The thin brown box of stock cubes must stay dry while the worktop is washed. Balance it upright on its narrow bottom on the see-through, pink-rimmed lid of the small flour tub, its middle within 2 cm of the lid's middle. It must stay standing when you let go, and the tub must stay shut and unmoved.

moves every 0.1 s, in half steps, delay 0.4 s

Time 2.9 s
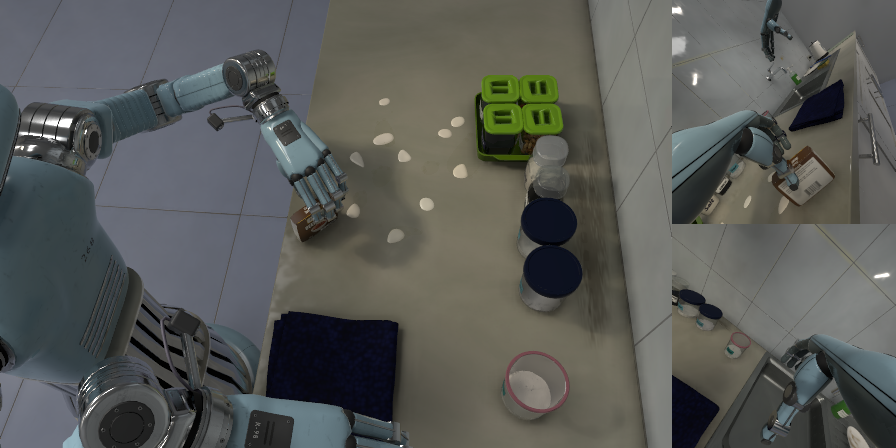C560 R482662274500600500599500486108t516523626i525655627m507655627r489656622l472656603e407648221 L467713382510598486449517584051t516445628i525378627m507378627r489378622l473376606e385710444

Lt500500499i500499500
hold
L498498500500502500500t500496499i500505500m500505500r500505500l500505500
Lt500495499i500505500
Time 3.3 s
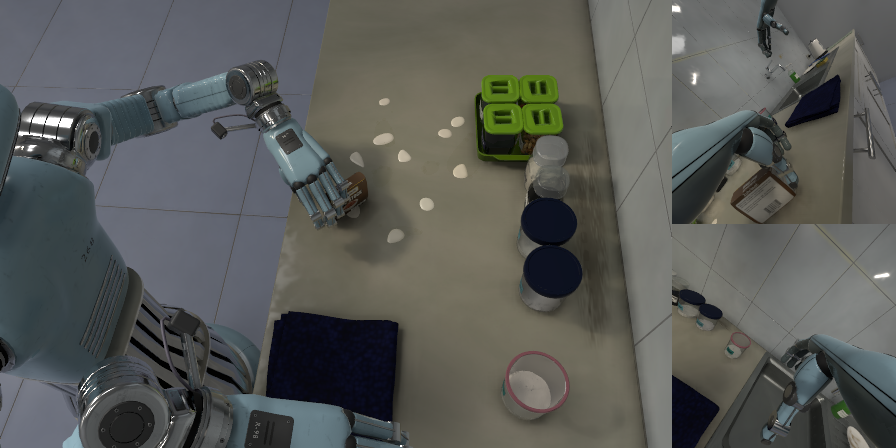C560 R482662274500600500599500486108t516523626i525655627m507655627r489656622l472656603e407648221 L468717382510598486449517584046t516442628i525381627m507379627r489379622l472376606e384711443

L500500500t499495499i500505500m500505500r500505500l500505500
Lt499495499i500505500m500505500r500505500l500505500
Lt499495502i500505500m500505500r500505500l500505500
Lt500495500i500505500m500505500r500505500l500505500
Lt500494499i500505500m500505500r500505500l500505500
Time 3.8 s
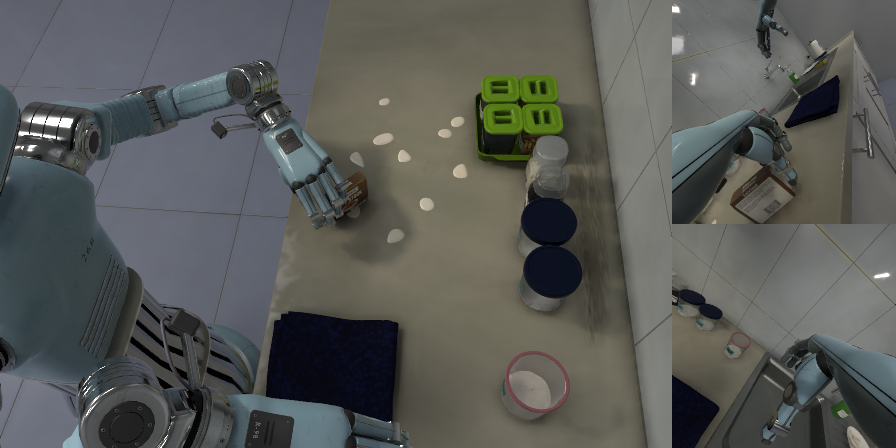C560 R482662274500600500599500486108t516523626i525655627m507655627r489656622l472656603e407648221 L467717382510598486449517585035t517436627i525385627m507384627r489383622l472381606e384711443

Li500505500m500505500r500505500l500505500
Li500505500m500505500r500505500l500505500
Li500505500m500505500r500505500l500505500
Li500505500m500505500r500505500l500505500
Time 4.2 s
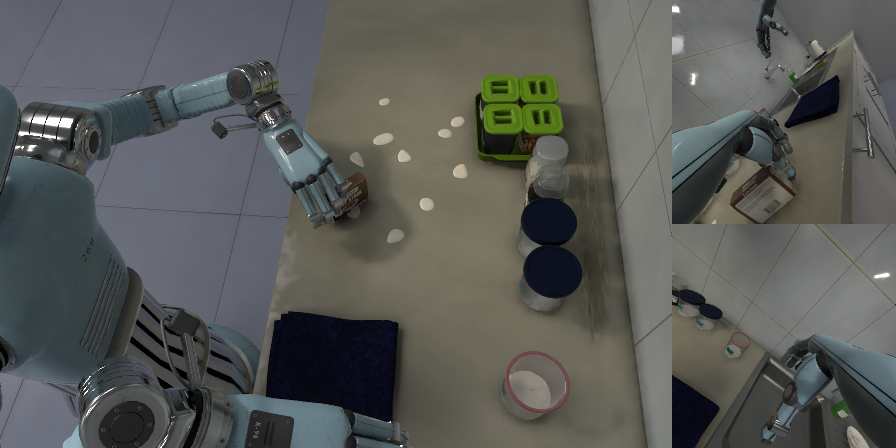C560 R482662274500600500599500486108t516523626i525655627m507655627r489656622l472656603e407648221 L467717382510598486449517585024t516430628i525390627m507389627r489388622l472386606e384711443

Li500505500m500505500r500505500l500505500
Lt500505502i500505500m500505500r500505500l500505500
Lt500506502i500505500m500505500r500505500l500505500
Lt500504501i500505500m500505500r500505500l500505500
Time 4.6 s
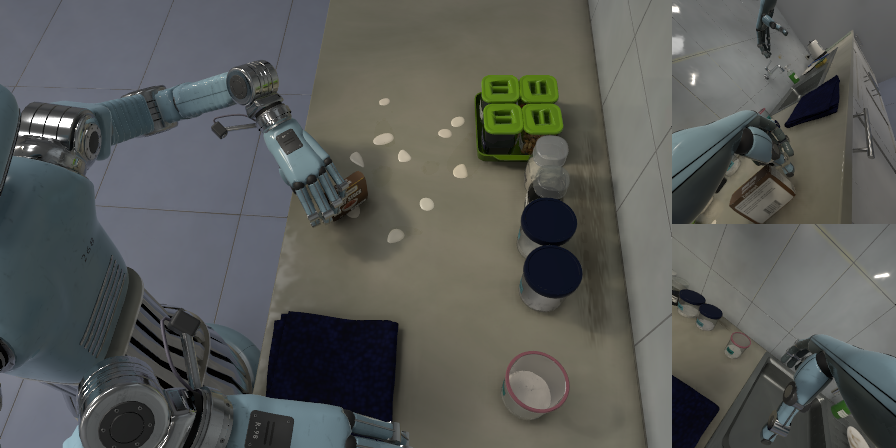C560 R482662274500600500599500486108t516523626i525655627m507655627r489656622l472656603e407648221 L467717382510598486449517585014t516426626i525396627m507395627r489394622l472393606e384711443

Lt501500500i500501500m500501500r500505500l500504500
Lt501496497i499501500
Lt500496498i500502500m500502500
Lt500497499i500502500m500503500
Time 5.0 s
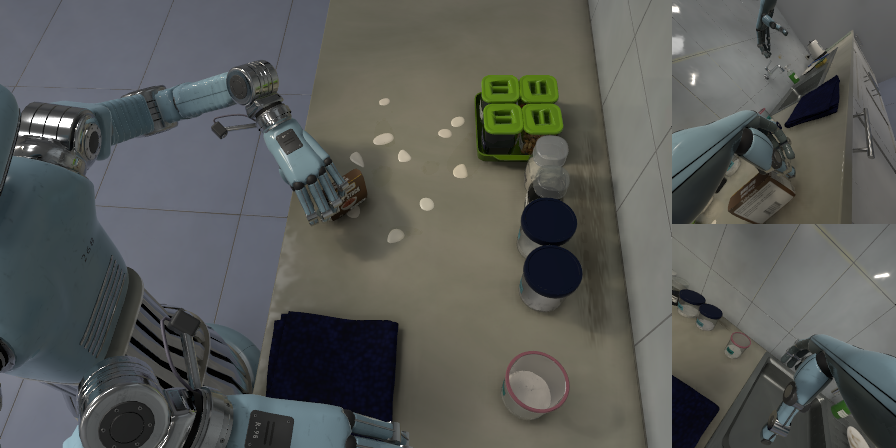C560 R482662274500600500599500486108t516523626i525655627m507655627r489656622l472656603e407648221 L467717382510598486449517585011t516429628i525403627m507402627r489401623l472399606e384711443

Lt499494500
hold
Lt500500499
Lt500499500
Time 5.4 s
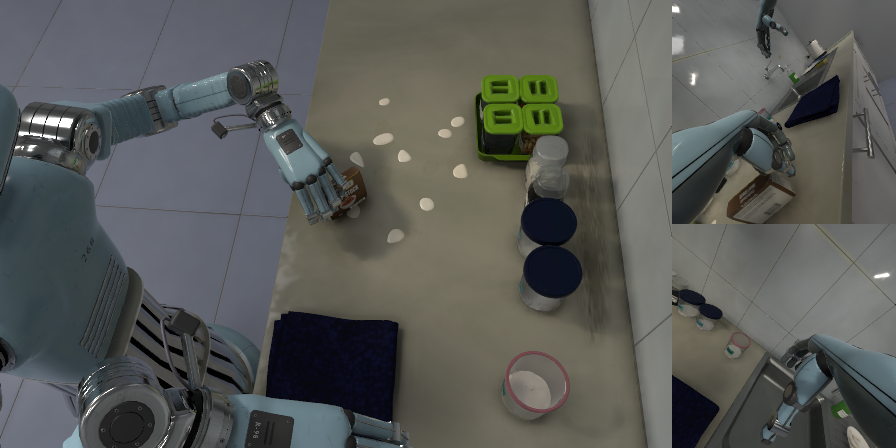C560 R482662274500600500599500486108t516523626i525655627m507655627r489656622l472656603e407648221 L467717382510598486449517585005t517426626i525405627m507404627r489405622l472403606e384711443

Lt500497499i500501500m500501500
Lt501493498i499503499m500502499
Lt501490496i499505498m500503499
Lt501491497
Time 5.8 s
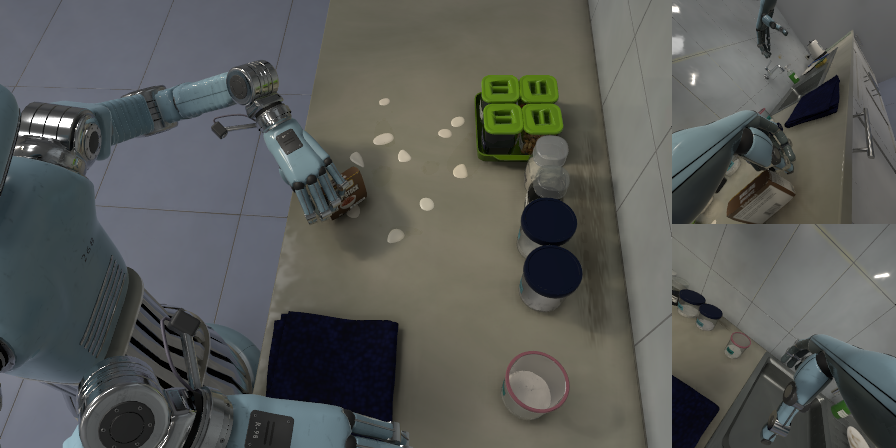C560 R482662274500600500599500486108t516523626i525655627m507655627r489656622l472656603e407648221 L467717382510598486449517585000t516422626i525407627m507406627r489405622l472403606e384711443

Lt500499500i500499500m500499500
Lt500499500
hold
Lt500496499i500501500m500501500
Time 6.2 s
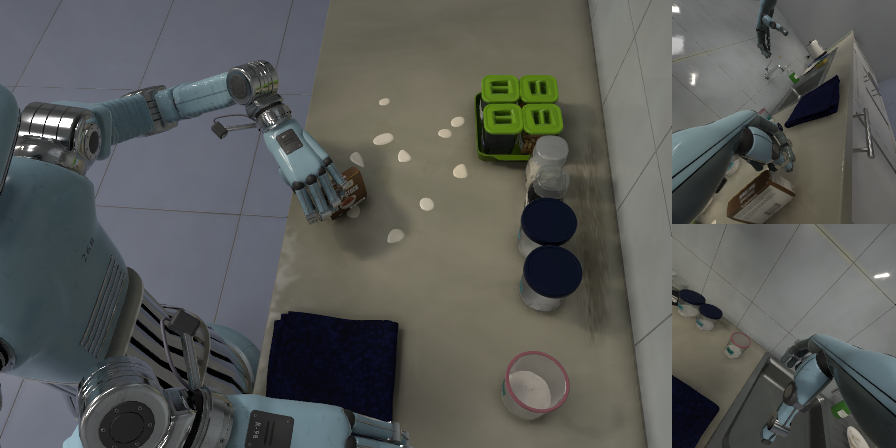C560 R482662274500600500599500486108t516523626i525655627m507655627r489656622l472656603e407648221 L467717382510598486449517585000t516418625i524408627m507408627r489405622l472403606e384711443

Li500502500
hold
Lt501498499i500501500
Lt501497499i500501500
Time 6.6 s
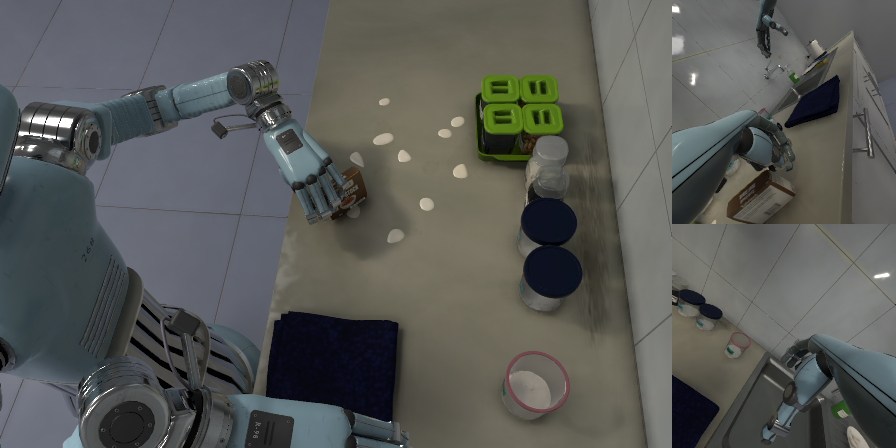C560 R482662274500600500599500486108t516523626i525655627m507655627r489656622l472656603e407648221 L467717382510598486449517585000t516417625i525406627m507406627r489405622l472403606e384711443

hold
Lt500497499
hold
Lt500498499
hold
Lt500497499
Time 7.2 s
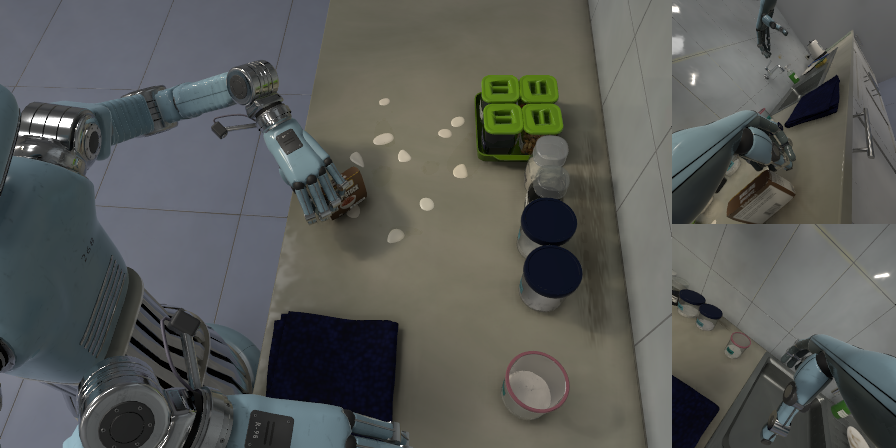C560 R482662274500600500599500486108t516523626i525655627m507655627r489656622l472656603e407648221 L467717382510598486449517585000t516416625i525406628m507406627r489405622l472403606e384711443

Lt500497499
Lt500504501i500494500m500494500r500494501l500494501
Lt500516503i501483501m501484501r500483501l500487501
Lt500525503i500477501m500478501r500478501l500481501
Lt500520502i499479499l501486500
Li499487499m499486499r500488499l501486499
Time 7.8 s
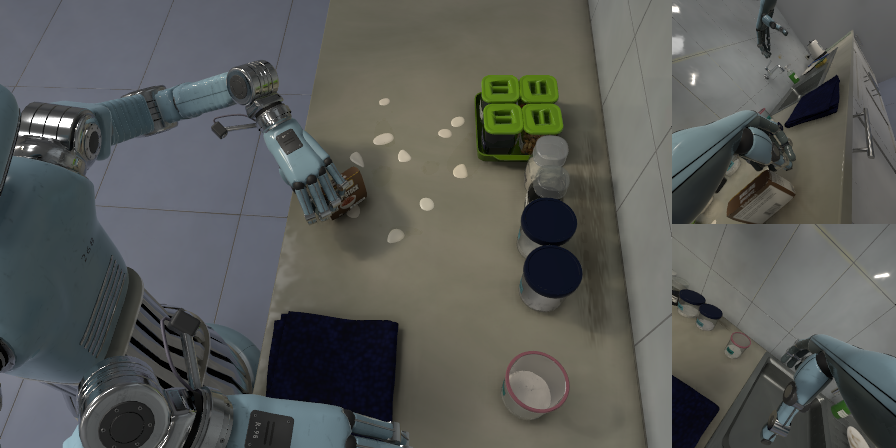C560 R482662274500600500599500486108t516523626i525655627m507655627r489656622l472656603e407648221 L467717382510598486449517585000t516417625i525406628m507406627r489405623l472403606e384711443

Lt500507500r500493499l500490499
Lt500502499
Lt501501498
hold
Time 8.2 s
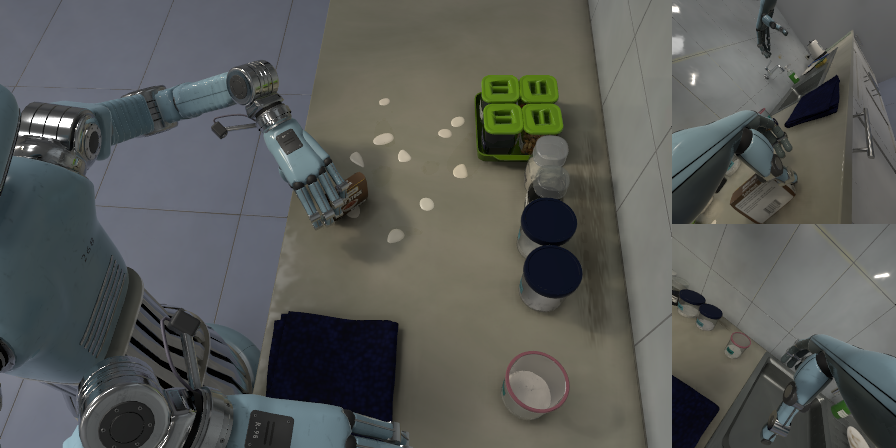C560 R482662274500600500599500486108t516523626i525655627m507655627r489656622l472656603e407648221 L467717382510598486449517585040t516439628i525381628m507384628r489383624l473383607e384711443

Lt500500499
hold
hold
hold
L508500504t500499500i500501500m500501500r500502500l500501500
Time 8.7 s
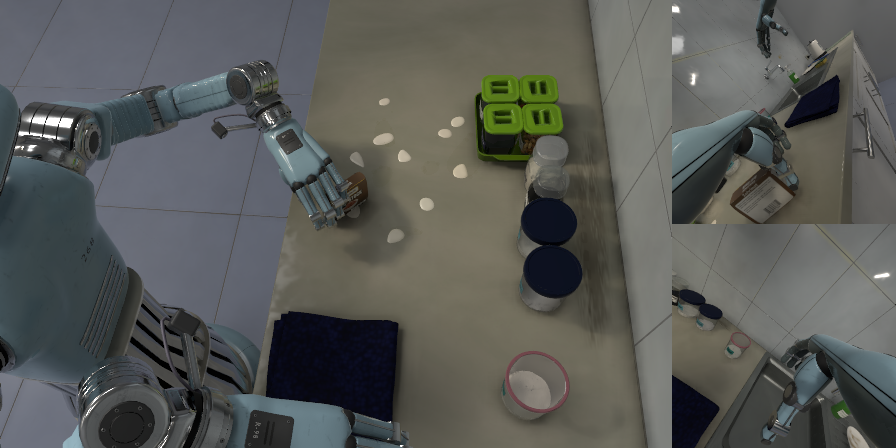C560 R482662274500600500599500486108t516523626i525655627m507655627r489656622l472656603e407648221 L467717382510598486449517585050t516444628i525378628m506377627r489377623l472375607e384711443

L516498511t500496500i500503500m500502500e512502495
L527498519t500498500i500501500m500501500
L539500526t500495500i500503500m500502500
L543502528t500501500i500500499m500501500
L541500526i500500499
L535498524i500499500
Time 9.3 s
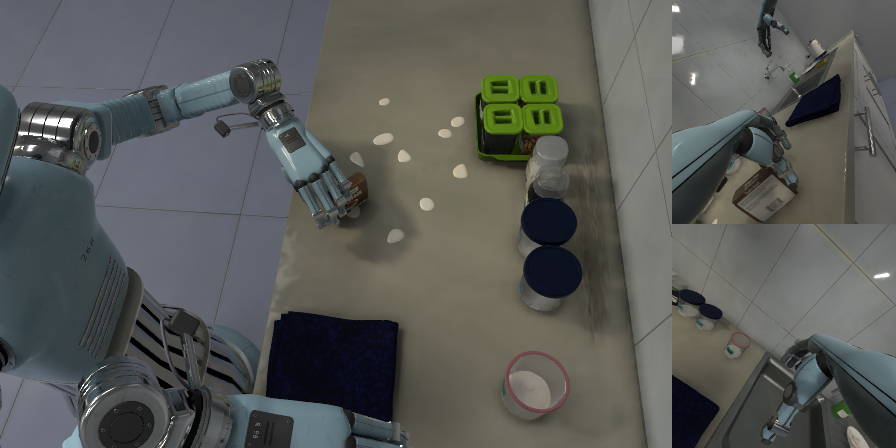C560 R482662274500600500599500486108t516523626i525655627m507655627r489656622l472656603e406647221 L469717383510598486450517585048t516443628i525379628m506378627r489379623l472375607e386711443

L527498519
L518500511
L510500506
hold
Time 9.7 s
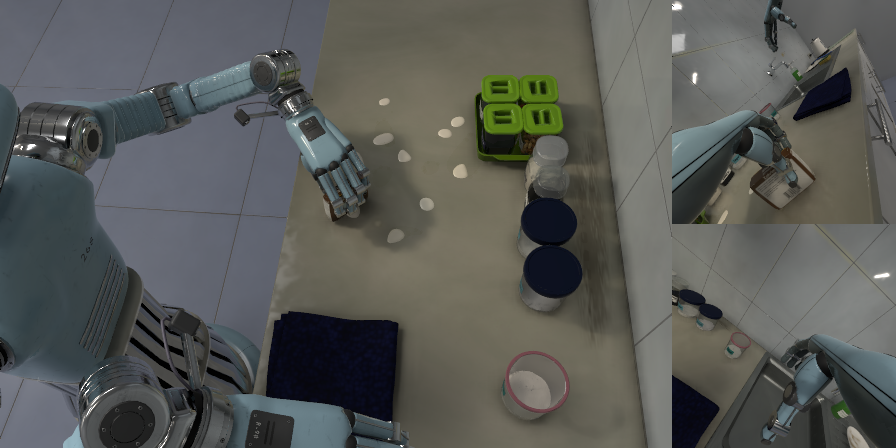C560 R482662274500600500599500486108t516523626i525655627m507655627r489656622l472656603e406647221 L478717389510598486450517585045t516441628i525380627m506380627r489379623l472376607e392710443

hold
L500500500
hold
L500498500500502500500t500496499i500505500m500505500r500505500l500504500
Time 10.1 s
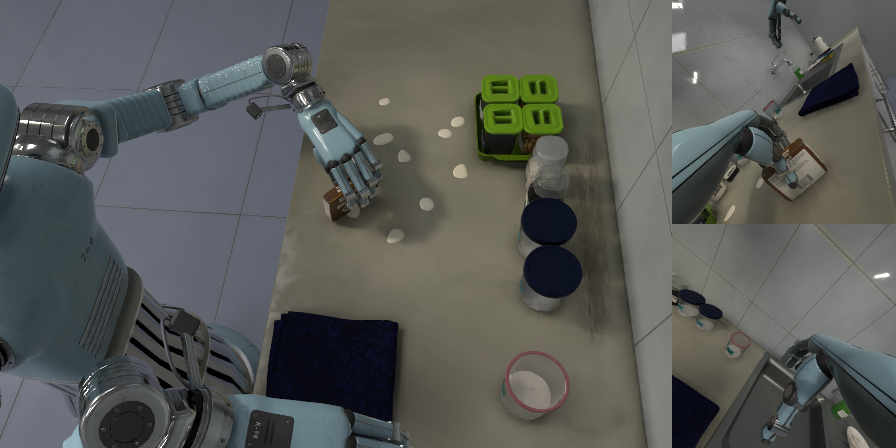C560 R482662274500600500599500486108t516523626i525655627m507655627r489656622l472656603e406647221 L482717392510598486450517585046t516442628i525380627m506380627r489379623l472376607e396708443

hold
Lt500495499i500505500m500505500r500505500l500504500
Lt500495499i500505500m500505500r500505500l500505500
Lt500495499i500505500m500505500r500505500
Lt500495502i500505500m500505500r500505500l500505500
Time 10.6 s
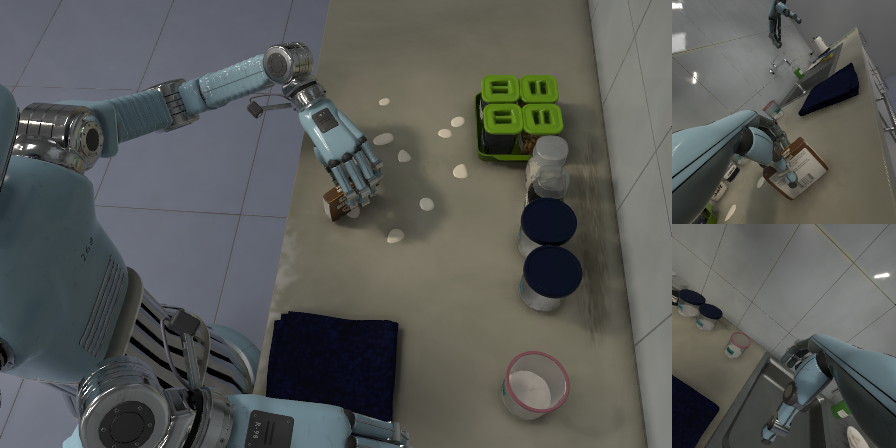C560 R482662274500600500599500486108t516523626i525655627m507655627r489656622l472656603e406647221 L482717392510598486450517585041t516440627i525382627m506382627r489382623l472378606e396708443

Lt500495500i500505500m500505500r500505500l500505500
Lt500495499i500505500m500505500r500505499l500505500
Lt500499500i500499500m500505500r500505499l500505500
Lt500499500i500501500m500500499r500505500l500507500
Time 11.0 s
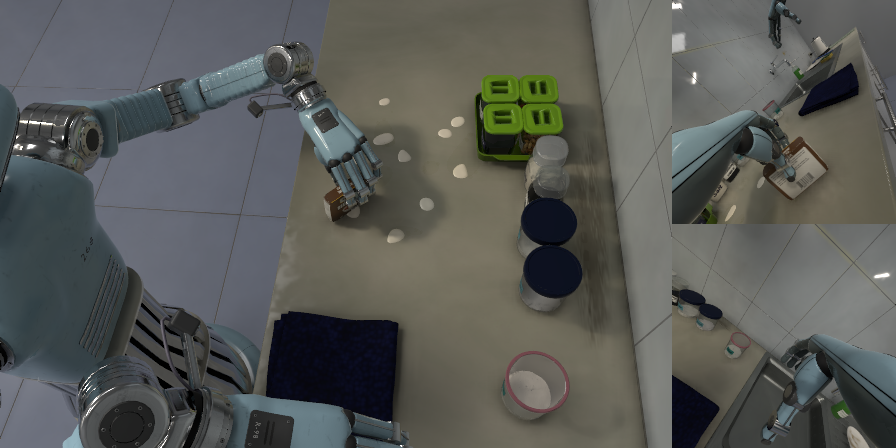C560 R482662274500600500599500486108t516523626i525655627m507655627r489656622l472656603e406647221 L482717392510598486450517585028t516433626i525389627m506389627r489388623l472383606e396708443

Lt500496499i499503499m500500499r499500500
Lt500492498i499506499m500501499r499500500
Lt500491499i499506499m500502500r500501500
Lm500503500r500501500
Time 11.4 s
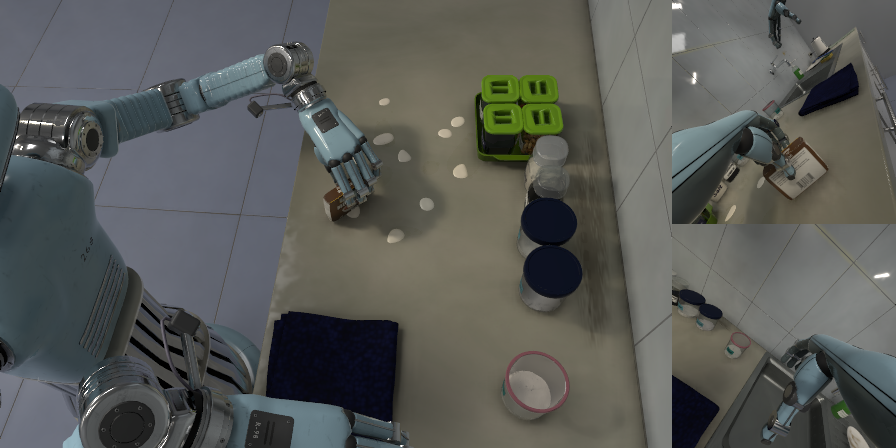C560 R482662274500600500599500486108t516523626i525655627m507655627r489656622l472656603e406647221 L482717392510598486450517585022t516430627i525390628m506393628r489394622l472390606e396708443

hold
Lr500502500
Lt501493497
hold
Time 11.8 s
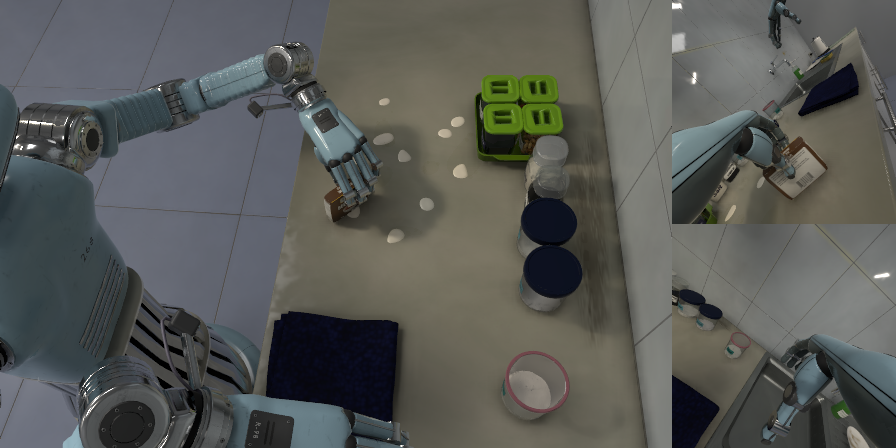C560 R482662274500600500599500486108t516523626i525655627m507655627r489656622l472656603e406647221 L482717392510598486450517585020t516429628i525391627m506392627r488394623l472394606e396708443

L500488500
L500474500500498500500
L500450498500496500500
L500428496500496500500
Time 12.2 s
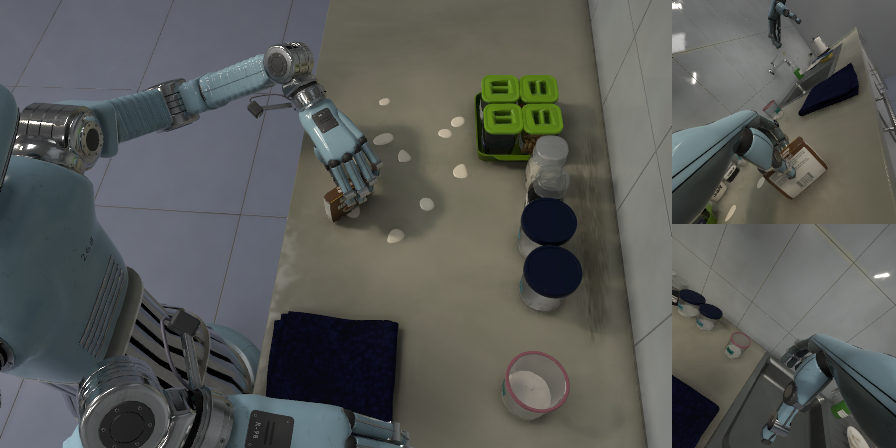C560 R482662274500600500599500486108t516523626i525655627m507655627r489656622l472656603e406647221 L482717392510598486450517585021t516429628i525392627m506393627r488394623l472394606e396708443

L509412486500492500500
L519404473500488500500
L532410453500488500500
L543424440500488500500
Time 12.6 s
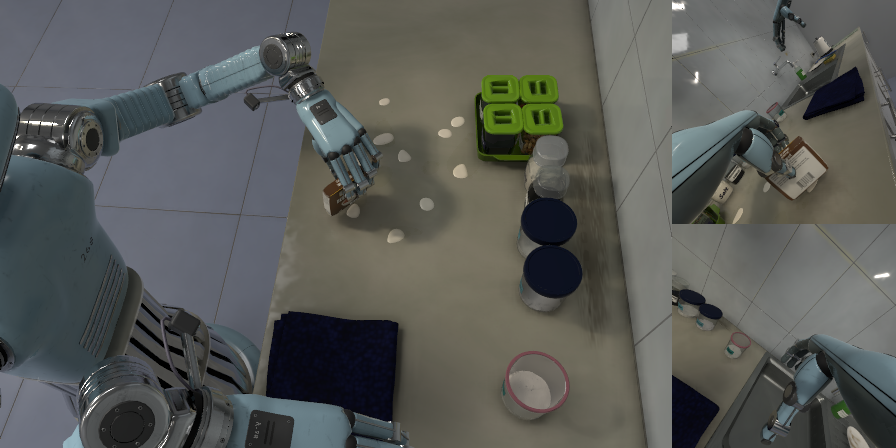C560 R482662274500600500599500486108t516523626i525655627m507655627r489656622l472656603e406647221 L483707392510599486448517584021t516429628i525392627m506393627r488394623l472394606e399704446

L551440428498488498500
L555454420498488498500
L560468414498486498500e584480454
L562478411498486498500
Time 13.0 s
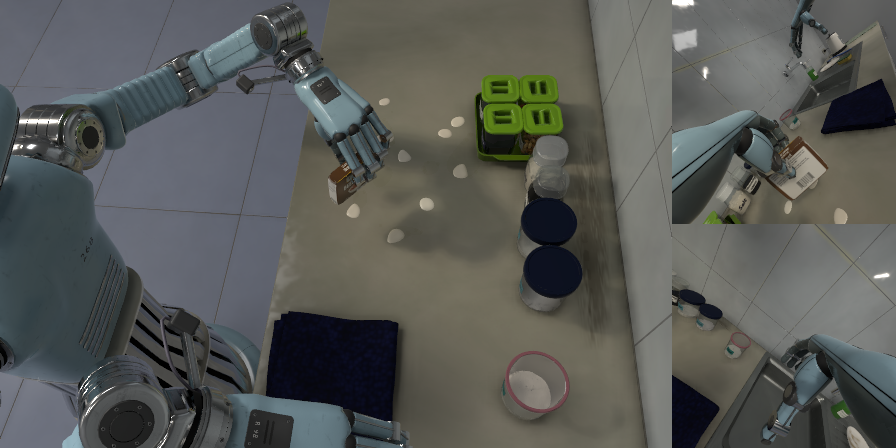C560 R482662274500600500599500486108t516523626i525655627m507655627r489656622l472656603e406647221 L488690385511599487442516580021t516429628i525392627m506393627r488394623l472394606e408696448

L562486409498488498500
L562490409498488498500
L562496411498488498500
L562500409500486498500
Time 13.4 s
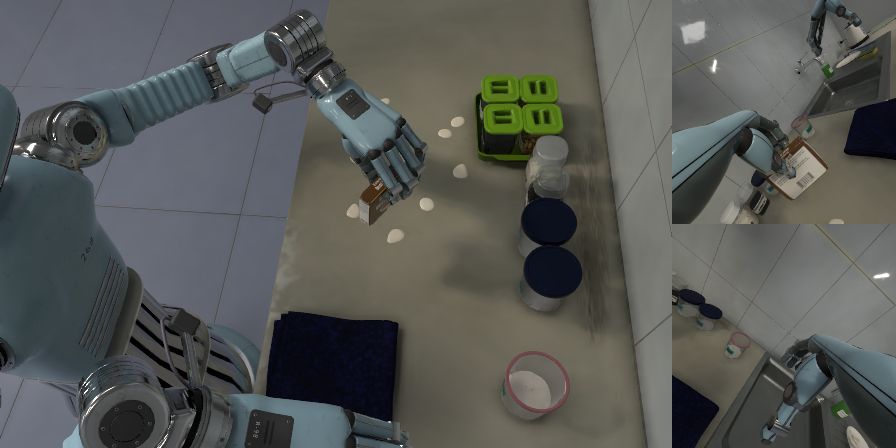C560 R482662274500600500599500486108t516523626i525655627m507655627r489656622l472656603e406647221 L502680365512599489433516573021t516429628i525392627m506393627r488394623l472394606e431687438

L562500409500486496500
L562500409498488496500
L562502409498488498500
L562502409500488498500
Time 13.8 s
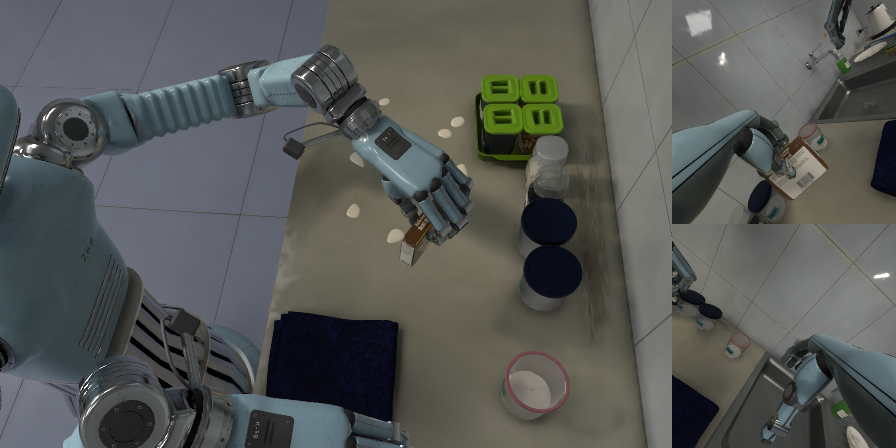C560 R482662274500600500599500486108t516523626i525655627m507655627r489656622l472656603e407647221 L516679346512599490427516566021t516429628i525392627m506393627r488394623l472394606e446684423

L562502409500488498500
L562506409500486498500
L560512412500486496500
L553516420500488496500
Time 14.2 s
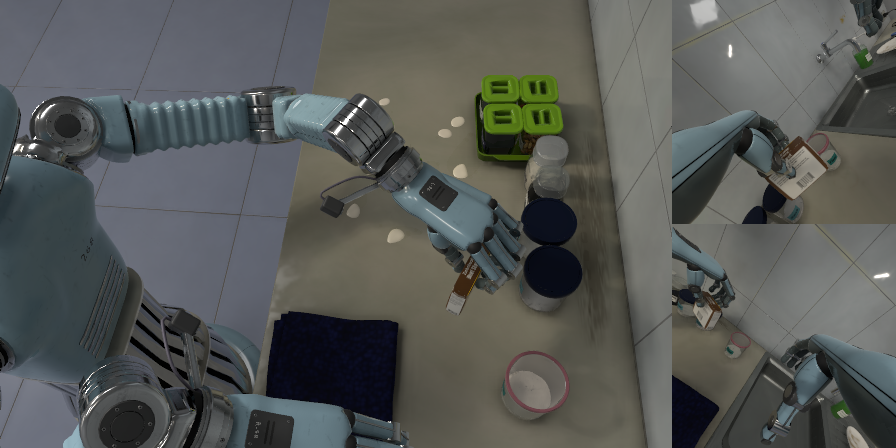C560 R482662274500600500599500486108t516523626i525655627m507655627r489656622l472656603e407647221 L530679326514599491421516559021t516429628i525392627m506393627r488394623l472394606e456680403

L543522434500492498500t499492498
L532526451500494498500
L517526471
L507522486
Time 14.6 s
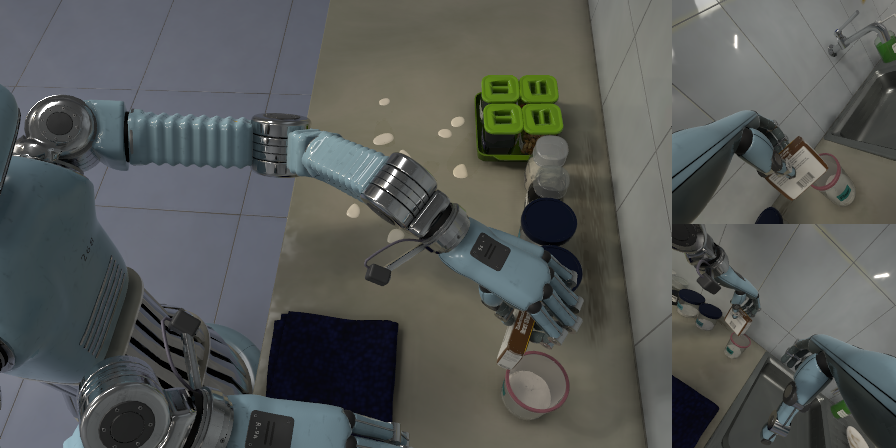C560 R482662274500600500599500486108t516523626i525655627m507655627r489656622l472656603e407647221 L544681308514599493416516551021t516429628i525392627m506393627r488394623l472394606e461673382

L500514496
hold
hold
hold
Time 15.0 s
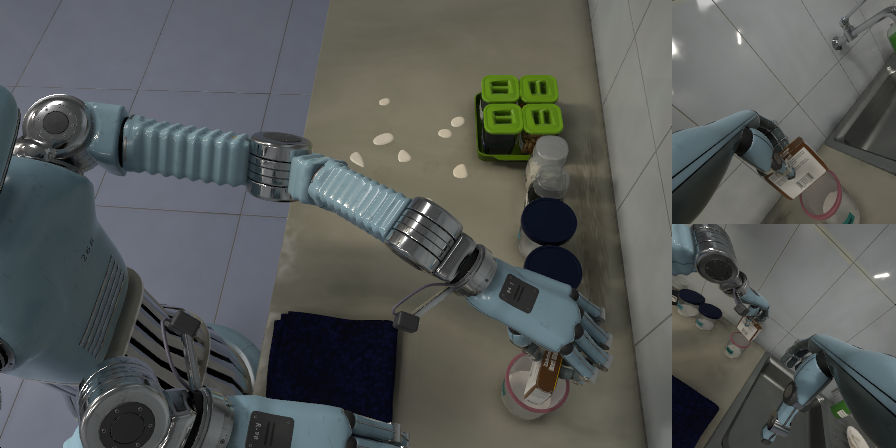C560 R482662274500600500599500486108t516523626i525655627m507655627r489656622l472656603e406647221 L548685301515599493414516549021t515429628i524392627m506393627r488394623l472394606e461671374

L500506502498500498500t501491498i500506499
L502512502
L502516504500500498500
L500518502500500498500
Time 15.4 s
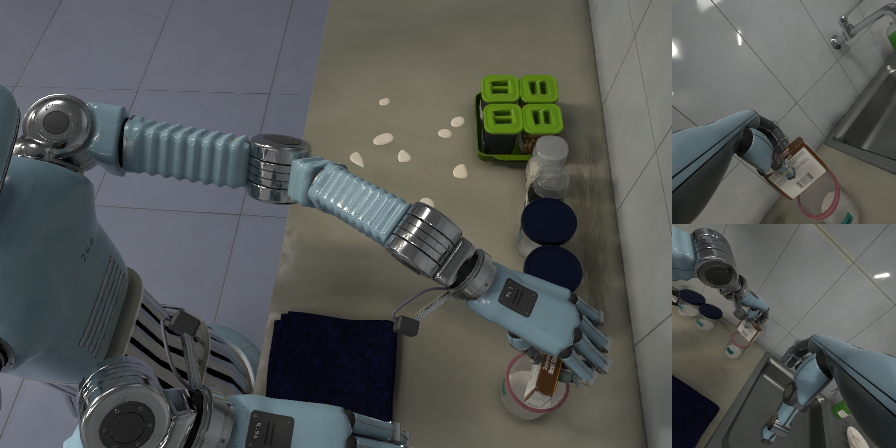C560 R482662274500600500599500486108t516523626i525655627m507655627r489656622l472656603e406647221 L549686301515599493414517549021t515429628i524392627m506393627r488394623l472394606e460673374

L498518502
L498516500498500498500
L498512500
L498510500
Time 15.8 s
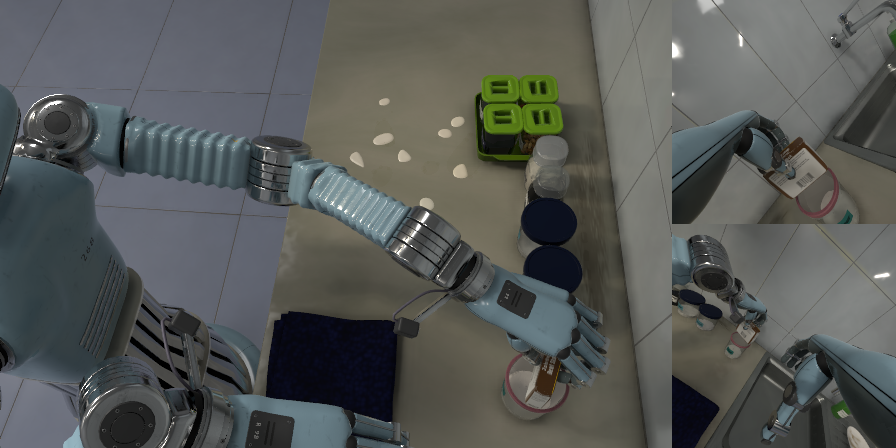C560 R482662274500600500599500486108t516523626i525655627m507655627r489656622l472656603e406647221 L549690301517598492415519549020t515429628i525392627m506393627r488394623l472394606e460675375

L500506500
hold
L500502502
hold
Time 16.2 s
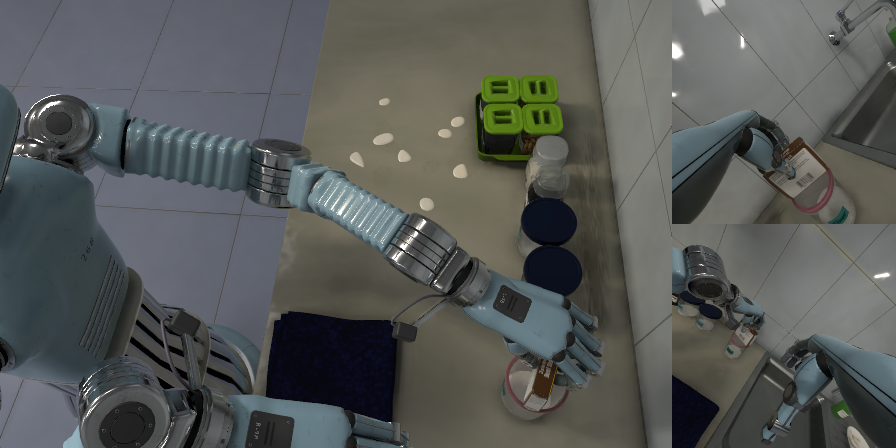C560 R482662274500600500599500486108t516523626i525655627m507655627r489656622l472656603e406647221 L549693301518598492415520548020t515429628i525392627m506393627r488394623l472394606e459678375

hold
Lt501495499i500503500m500501500r500501500
L500500500t500501500i500501500m500501500r500501500
Lt500500499i500498500m500498500r500498500l500498500
Lt500506499i500496500m500495500r500495500l500495500
L500496502t500512499i500489500m500490500r500492501l500485500
L498488502t501517499i500482500m500483500r500484500l501480500
L498476500t500512500i500487500m500487500r500486499l500483499
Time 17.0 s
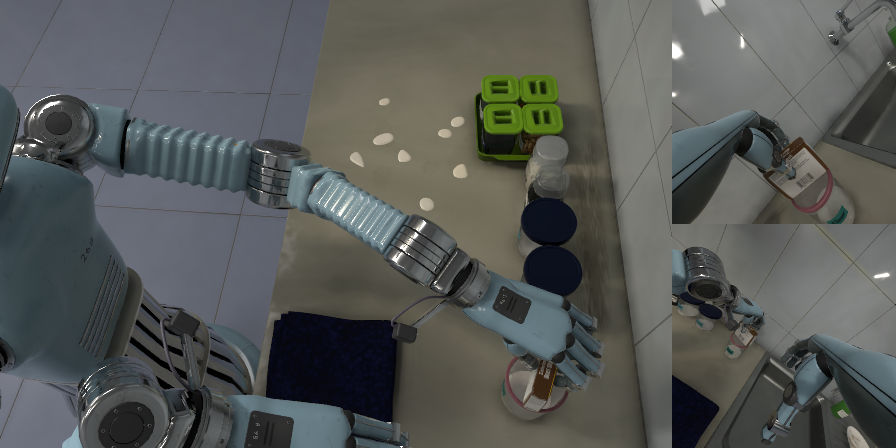C560 R482662274500600500599500486108t516523626i525655627m507655627r489656622l472656603e406647221 L549693301518598492415520548021t516430629i525392628m506393627r488394623l472394606e459678375

L500466500t500509501i500494500r500490499
L500456500t500504499
L496446502t501498499
L482440505
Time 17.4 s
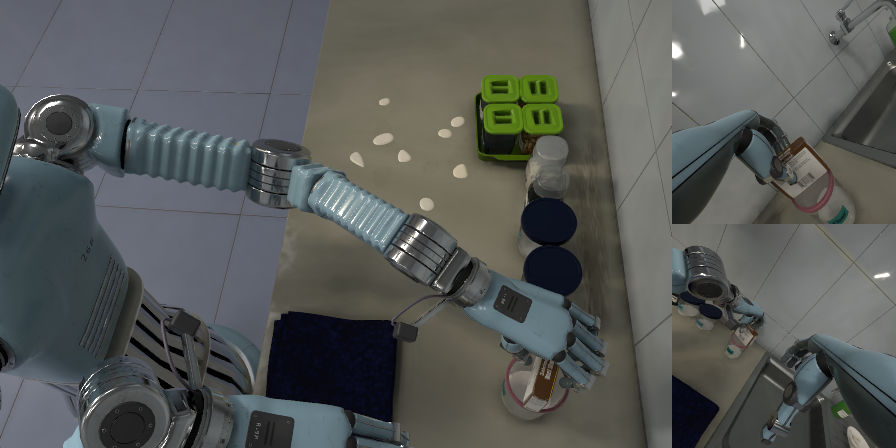C560 R482662274500600500599500486108t516523626i525655627m507655627r489656622l472656603e406647221 L549692301518598492415520548044t516441628i525380628m507382628r488384624l472380607e459677375

L466438511
L443446520
L425456525
L419470527
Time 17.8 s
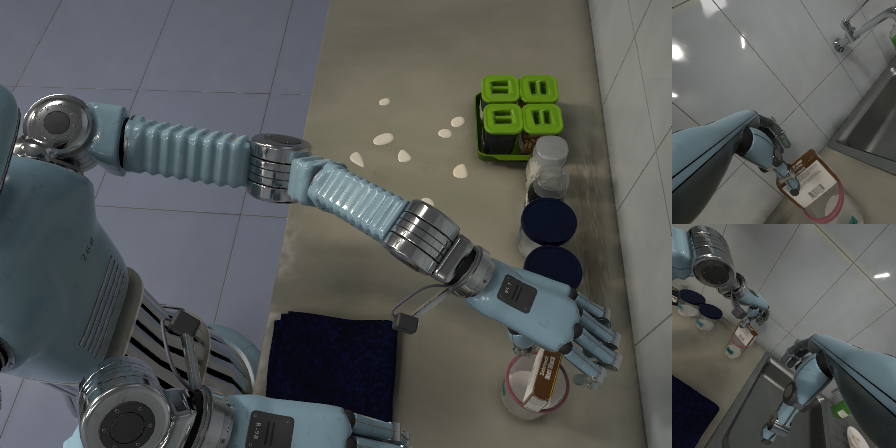C560 R482662274500600500599500486108t516523626i525655627m507655627r489656622l472656603e406647221 L548682301518598492415520548059t516449628i525374628m507375627r488374623l472371606e461672375

L423480525502500502500
L435490521
L449494516
L464496510
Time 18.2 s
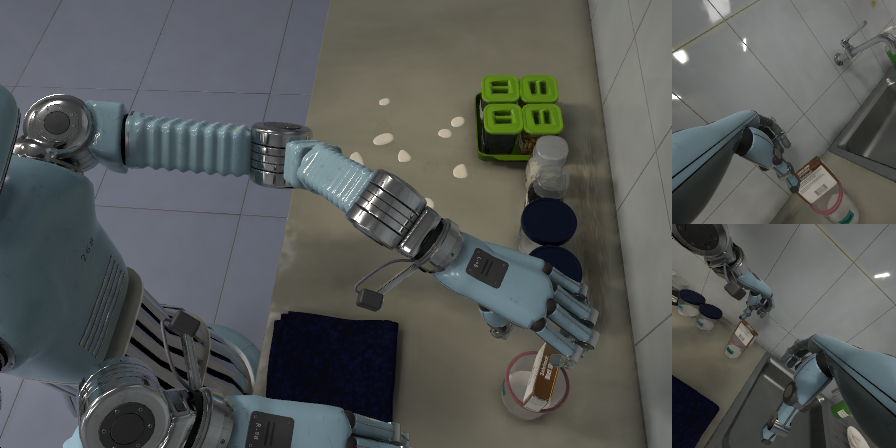C560 R482662274500600500599500486108t516523626i525655627m507655627r489656622l472656603e406647221 L537671305519598491415521548057t516448628i525374628m507375627r488374623l472371606e461673381

L478498507
L490500504
hold
hold
